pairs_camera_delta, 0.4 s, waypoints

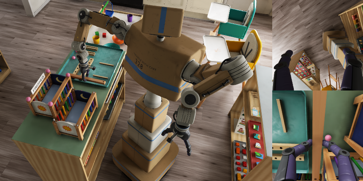R -382 -93 1789, -4 65 76, -24 73 -64, 18, tips 0 -18 145, 0 16 145. L 186 247 1093, -3 65 76, -74 -53 42, 126, tips 0 75 146, 0 -74 147. Base. Camera 1439, 4 -65 -76

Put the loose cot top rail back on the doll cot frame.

R: position x=-1 y=-48 z=-81 rotation rx=+0.2 ry=-4.6 rz=-5.7 grip=-15 thumb thumb_x=+0 thumb_y=+19 thumb_z=-9 index index_x=+0 index_y=-28 index_z=-15 | L: position x=+0 y=+0 z=+0 rotation rx=+0.1 ry=+0.0 rz=+0.0 | base forward=+0 left=+0 turn_left=+0.0
